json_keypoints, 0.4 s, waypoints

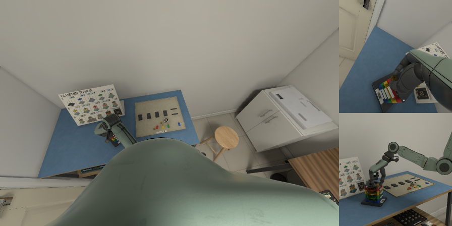R 472 361 158, 1 -1 -100, 34 94 0, 10, tips 19 35 148, 21 77 150, 8 52 89, -13 49 79. Base. Camera 97 -14 941, 52 -11 -85, -20 -98 0
{"arm": {"points": [471.7, 361.5, 277.8, 467.2, 346.7, 157.8, 477.6, 375.1, 157.8], "thumb": [19.0, 35.2, 148.3], "index": [20.6, 77.1, 149.8], "middle": [8.4, 51.9, 88.9], "ring": [-13.3, 48.8, 79.0]}, "base": [0.0, 0.0, 0.000]}

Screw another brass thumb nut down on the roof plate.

{"arm": {"points": [473.4, 361.6, 278.1, 476.9, 348.3, 158.1, 469.5, 373.9, 158.0], "thumb": [19.0, 38.2, 148.3], "index": [20.5, 74.1, 149.8], "middle": [8.3, 52.1, 88.4], "ring": [-13.3, 48.8, 79.6]}, "base": [0.0, -0.1, 0.000]}
